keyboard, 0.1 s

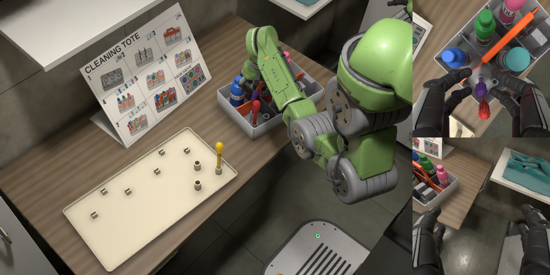R 572 945 1201, -64 67 38, 36 -18 91, 126, tips 18 -74 147, 18 74 147, -18 74 147, -18 -74 147. L 154 1045 982, 4 96 27, 98 1 -18, 30, tips 18 23 147, 18 -23 147, -18 -23 147, -18 23 146. Base. Camera 1204, 0 80 60, 100 1 0

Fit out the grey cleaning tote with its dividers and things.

L> a2 r8 s3 k1 e1 z4 thumb 0 2 0 index 0 -2 0 middle 0 -2 0 ring 0 2 0
